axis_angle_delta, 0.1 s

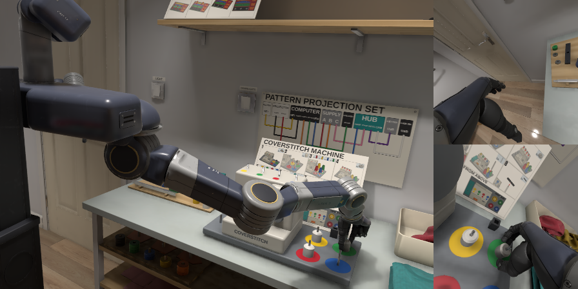R 469 -714 56, 3 1 -100, 94 -35 2, 39, tips 14 20 124, 24 73 125, 6 74 125, -10 41 59, -22 41 53. L 488 270 251, 0 0 -100, -86 -50 0, 96, tips 15 12 123, 21 -106 124, 4 -106 125, -13 -107 122, -28 -104 102. Base. Camera -527 -616 579, 92 31 -25, 34 -94 6

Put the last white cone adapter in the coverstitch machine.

right position: 0.1 0.0 0.5; gripper: 4.1; thumb: 0.0 -0.1 0.0; index: -0.1 0.2 0.0; middle: 0.0 0.1 0.0; ring: 0.0 -0.1 0.4; little: 0.1 -0.2 0.3
left position: 0.0 0.0 0.0; rotation: -0.15 -0.99 0.01 0.1
base: 0.0 0.0 0.0
